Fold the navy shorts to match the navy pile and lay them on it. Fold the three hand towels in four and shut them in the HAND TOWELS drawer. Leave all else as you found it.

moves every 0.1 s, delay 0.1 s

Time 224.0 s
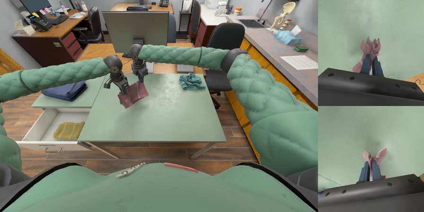C555 R469633398496600504573505431008e593572364 L441633369497600504427495568009e333571308 E500554

R476498475502517501500 L460499492502517502500e477489465
R474499475503517501500 L459499492503517501500e478487463
R472499474503517501500 L459498492503517501500e479486462
R470499473503517501500 L458499492503517502500
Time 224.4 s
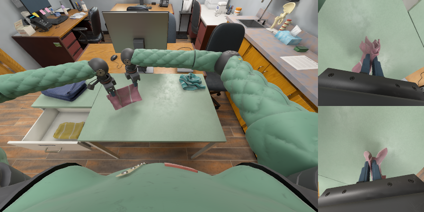C555 R458633388496600507554508416008e585574365 L424633366497600507446492584009e322566292 E500554

R469499474502516501500 L459499493502516502500
R466500473502516501500e462508501 L458500494502517502500
R464501473503517501500e459506501 L457500494503517501500
R463501473503517501500 L457501494503516501500
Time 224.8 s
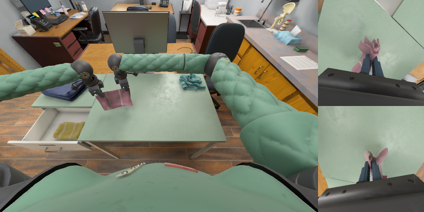C555 R445633377497599511533512406008e573577366 L407633364497599511468488594009e315561275 E500554

R462502472503517501500 L457501494503516501500
R465501475502515501500 L462500495503515502500
R469502478502513501500 L468501496502513502500
R476501483502510501500 L475501497501510501500
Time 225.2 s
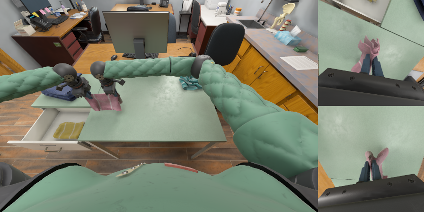C555 R429634367499599516511516402008e556580366 L390634362499599516490484598009e311556258 E500554

R484500488501507501500 L483500498501507501500
R492499493 L492499498501504501500
hold
hold
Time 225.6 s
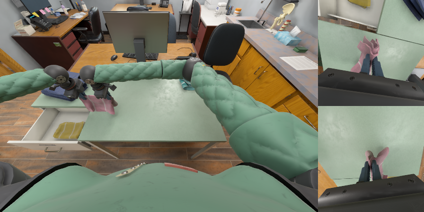C555 R421635362500599517500517401008e548582364 L381635361500599517500483599009e310554252 E500554

hold
R501499499501501500500
hold
hold
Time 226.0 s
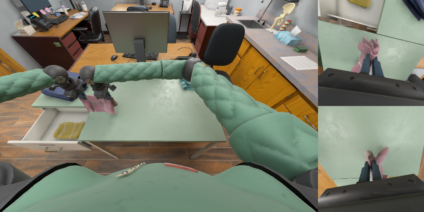C555 R421635362500598517500517402008e547582364 L381635361500599517500483599009e310554251 E500554

R501498498500501500500
hold
R501498499
hold
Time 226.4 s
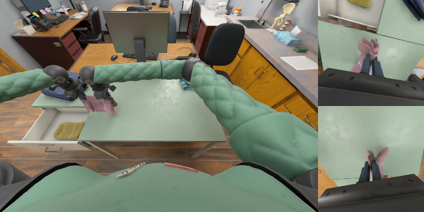C555 R421635361500598518500518402008e547582364 L381635361500599517500483599009e310554251 E500554

hold
B500501500
B500504500
B500508500
B500512500
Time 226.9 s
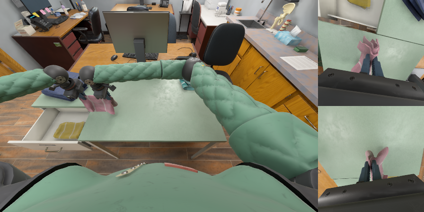C555 R421635361500598518500518402008e547582364 L381635361500599517500483599009e309554251 E500554

B500517500
B500521499
B500526499
L501498499501501500500 B500530500
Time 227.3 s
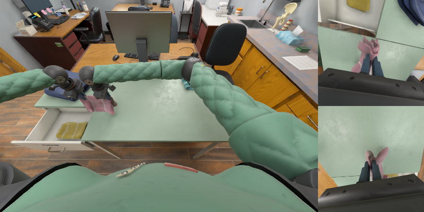C555 R421635361500598518500518402008e546582364 L381635361500599517500483599009e309554251 E500554

B500533500
B500535499
B501538499
B501542500
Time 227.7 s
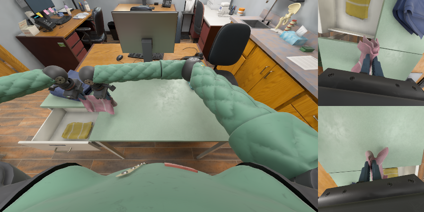C555 R421635361500598518500518402008e547582364 L381635361500598518500482598009e310554251 E500554

B500544500
B500544499
B500545499
B500545500
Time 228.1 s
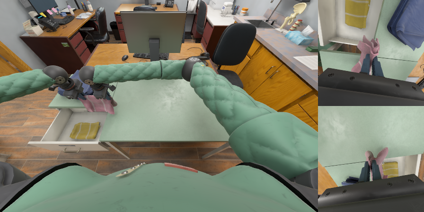C555 R421635361500598518500518402008e547582364 L381635361500598518500482598009e310554250 E500554

B500545500
B500545500
B500545499
B500542499
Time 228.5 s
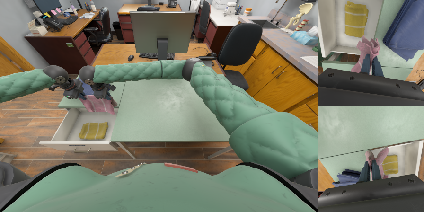C555 R421635362500598518500518402008e547582364 L381635361500598518500482598009e310554251 E500554

B500542500
B500538500
B501536499
B501533499
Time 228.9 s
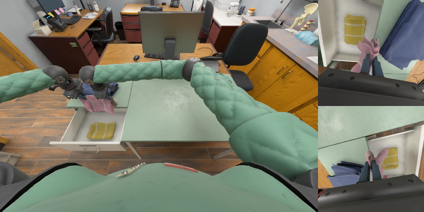C555 R421635361500598518500518402008e548582364 L381635361500598518500482598009e310554251 E500554

L502498500 B500530500
B500526500
R501498498 B500521499
B500517500
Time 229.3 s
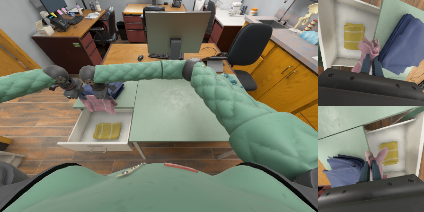C555 R422635361500598518500518402008e548582364 L382635361500598518500482598009e310554251 E500554

B500513500
B500508500
hold
hold
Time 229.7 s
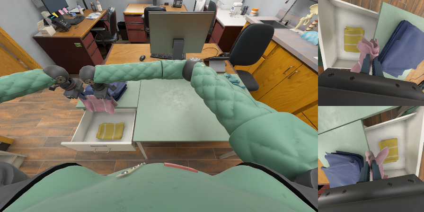C555 R422635361500598518500518402008e548582364 L382635361500598518500482598009e311554251 E500554

hold
hold
hold
hold
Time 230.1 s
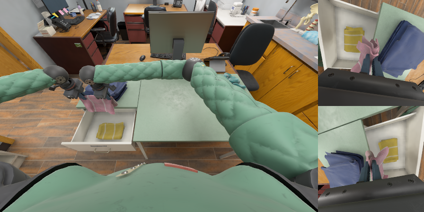C555 R421635361500598518500518402008e547582364 L381635361500598518500482598009e310554251 E500554

hold
hold
hold
hold
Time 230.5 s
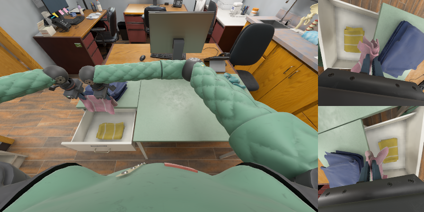C555 R421635361500598518500518402008e547582364 L381635361500598518500482598009e310554251 E500554

hold
hold
hold
hold
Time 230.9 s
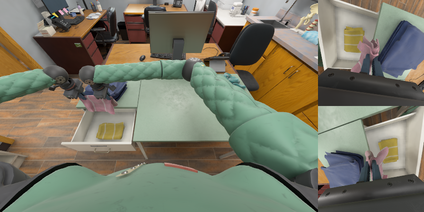C555 R421635361500598518500518402008e547582364 L381635361500598518500482598009e310554251 E500554

hold
hold
hold
hold
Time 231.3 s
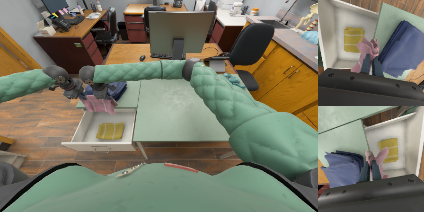C555 R421635361500598518500518402008e547582364 L381635361500598518500482598009e310554251 E500554

hold
hold
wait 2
R500504496501501500500 L500504496501501500500
R498511494503501500500 L498511494503500500500
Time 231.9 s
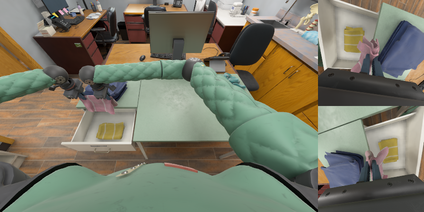C555 R421635361500598518500518402008e547582364 L381635361500598518500482598009e310554251 E500554

R496519491504500500500 L496518491504500500500
R495523490505500500500 L495523490505500501500
R496528490506500500500 L495528490506500501500
R496531492507500501500 L496531491507500500500
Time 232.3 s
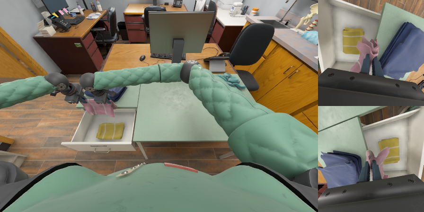C555 R419643359500597522500522403008e545585363 L379643358500597522500478597009e309554247 E500554

R498532495507500501500 L497532495508500500500
R499532498508500500500 L499532498508500500500
R500532500510500500500e489509495 L501533500509501500500
R501533501511500500500 L501533502511501500500
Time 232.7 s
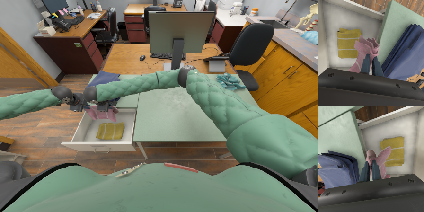C555 R418657357500595532500532405008e542591361 L378657357500595532499468595009e309555246 E500554

R501533503512500500500 L501533502512500500500
R501533503512501500500 L500532502513500500500
R501532503512500500500 L501531502513500501500
R501529503512500500500 L501528503512500500500
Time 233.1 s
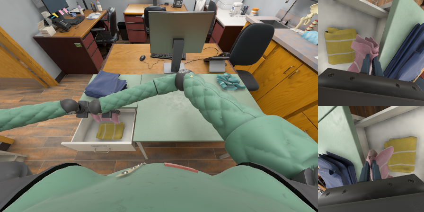C555 R418671358500589546500546411008e539595359 L378671358500589546500454589009e310558247 E500554

R501526507513500500500e486508493 L501527507513500500500
R501525511513500500500e485507493 L501526511513500500500
R501523515513500500500e486508493 L501523515513500501500
R501523516513500500500e487510492 L500521518513500501500
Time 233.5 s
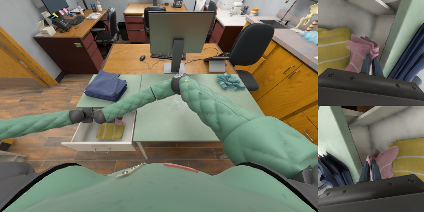C555 R418684362500579561500561421008e534599356 L378684361500580560500440580009e311565252 E500554

R501519518511500500500e488509493 L501518519511500500500e508522519
R501515518508500501500e490507494 L501515518509500500500e507519519
R501510515506500501500 L501510516506500500500
R501506511504500500500 L501506511504500500500
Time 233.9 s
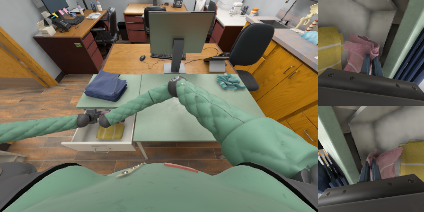C555 R418693369500570572500572430008e531602354 L378693369500570572500428570009e313573258 E500554

R501502506 L500502506
L501499502502500500500
R501498500501500500500
hold
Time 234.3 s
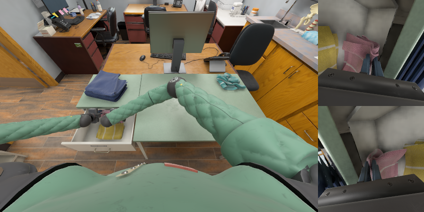C555 R418695372500568574500574432008e530603353 L378695372500567574500426567009e314575260 E500554

L501498499501499500500
R501498499
hold
R500498498
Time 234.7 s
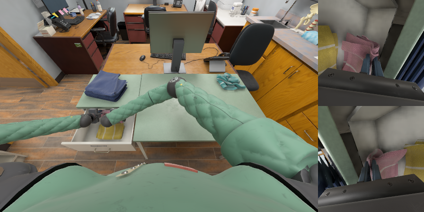C555 R418695372500567574500574433008e530603353 L378695372500567574499426567009e314576260 E500554

hold
R500498499
hold
hold
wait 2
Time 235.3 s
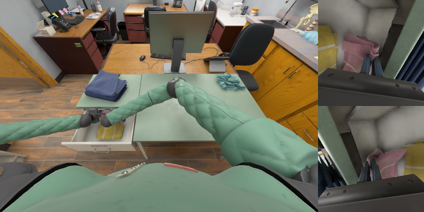C555 R418695372500567574500574433008e530603353 L378695372500567574499426567009e314575260 E500554

hold
R501502498502499501500 L500501498
R501506497 L500505497
R502509495 L500508495501500501500
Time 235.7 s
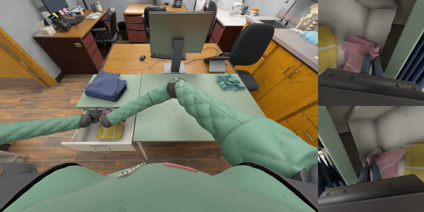C555 R418696372499567575500575433008e530603353 L378696372500567574499426567009e314576260 E500554

R501510493 L500509493
R501507489 L500506490
R501503486 L500502486
R501500483500500500500 L500499483500500500500
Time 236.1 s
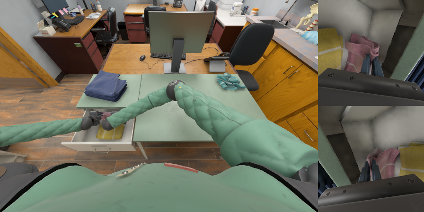C555 R418700368499567575500575433008e529606351 L378700368499567574500426567009e315577260 E500554

R501500481e500512493 L500499481
R501500479e503521489 L501500479500500500500
R502500479500500500500e502521489 L501500478499500500500
R502501480498500500500e499513493 L500501480498500500500
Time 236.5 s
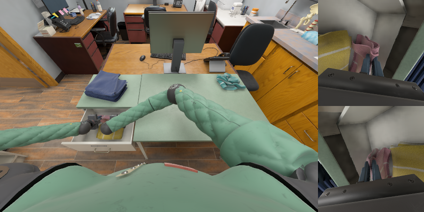C555 R418701361499567574500574433008e530611349 L378700360500568574500426568009e314576256 E500554

R501502481497500500500e497507495 L500502481497500500500
R501505480495500500500 L501505480495500500500
R501506480494500500500 L501506481494500501500
R501508480493500500500 L501508481493500501500
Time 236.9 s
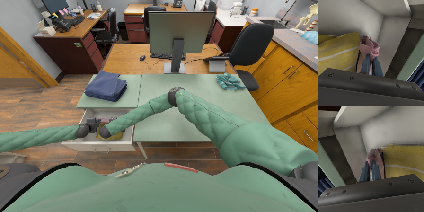C555 R418702353499572570500570428008e531615347 L378702353500572569500431572009e313574254 E500554

R501508481493500500500 L500508481493500500500
R501507484492500500500 L500507483493500500500
R501506485492500500500 L501506485492500500500
R501506487492500500500e499505496 L501506487491500500500
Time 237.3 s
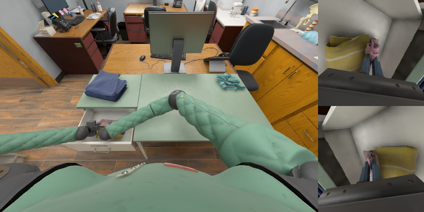C555 R418706346499578562500562422008e532619345 L378706346500578562500438578009e312573253 E500554

R501506488492500500500 L501506488491500500500
R501505489491500500500 L500505488492500500500
R501505488491500500500 L500505488492500500500
R501505489491500500500 L500505489491500501500
